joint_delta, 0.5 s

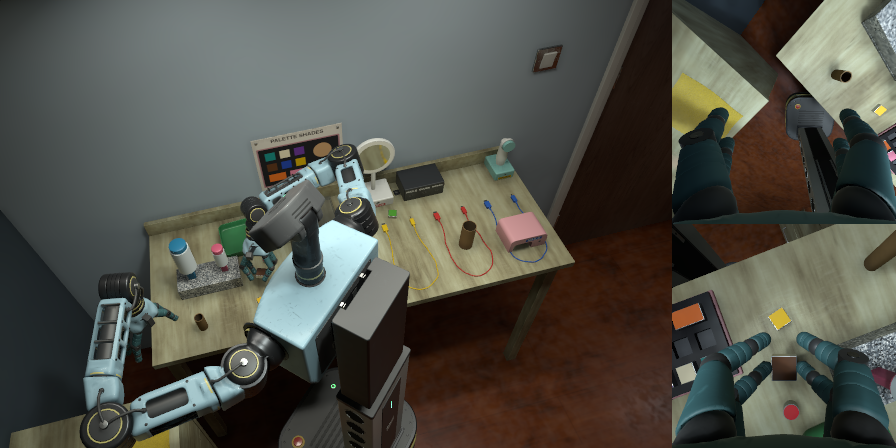R joints 70 57 -87 118 93 -69 33, 363 -118 86, -17 36 -92, 91 42 0, 26, tips 19 -21 131, 19 21 131, -19 21 131, -19 -21 131. L joints 102 65 -90 119 -80 97 -35, 407 240 248, 0 0 -100, 0 -100 0, 112, tips 19 66 131, 19 -66 131, -19 -66 131, -19 66 131. Torso joints 688. Base. Camera -380 496 1440, 37 -52 -78, -85 -52 -5

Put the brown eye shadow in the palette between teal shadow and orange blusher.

R500499500499501500499499t500501500i500500500m500494499r500505499 L500499500498500500499500 B481489500
